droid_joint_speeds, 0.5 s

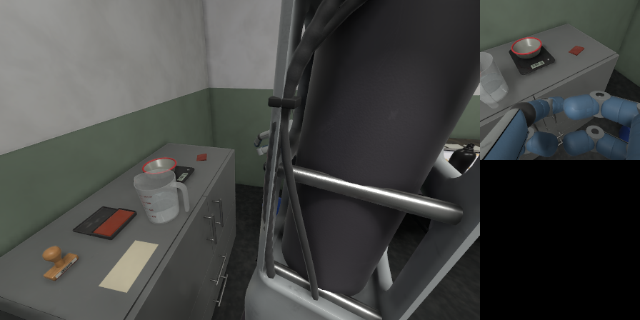R joints 78 -6 135 73 61 -29, 591 -317 241, 86 -3 -50, -6 -100 -3, 0, tips 0 -1 147, 18 12 109, -18 11 109, -18 -11 108. Torso joints 316. Base. Camera 299 121 466, 57 -67 -48, -76 -65 0

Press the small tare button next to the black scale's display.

[-0.65, 0.37, -0.43, -0.38, -0.35, 0.60, 1.00, 0.000, 0.003, 0.000, 0.000, 0.000, 0.000, 0.000, 0.000, 0.000, 0.000, 0.000, 0.000, 0.000, 0.000, 0.000, 0.000]
